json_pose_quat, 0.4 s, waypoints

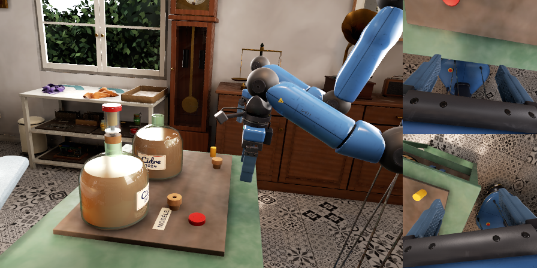R 454 -439 160, 7 -2 -100, -88 -48 -5, 94. L 486 64 161, 7 -7 -100, -3 -100 7, 94. Base. Camera 540 801 483, 9 -95 -31, -99 -11 5
{"right": {"position": [0.454, -0.439, 0.160], "rotation": [0.009, -0.859, 0.511, -0.036], "gripper": 0.094}, "left": {"position": [0.486, 0.064, 0.161], "rotation": [0.035, 0.999, -0.014, 0.035], "gripper": 0.094}, "base": [0.000, 0.000, 0.000]}

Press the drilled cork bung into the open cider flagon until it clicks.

{"right": {"position": [0.454, -0.438, 0.161]}, "left": {"position": [0.485, 0.065, 0.161]}, "base": [0.025, -0.063, 0.002]}
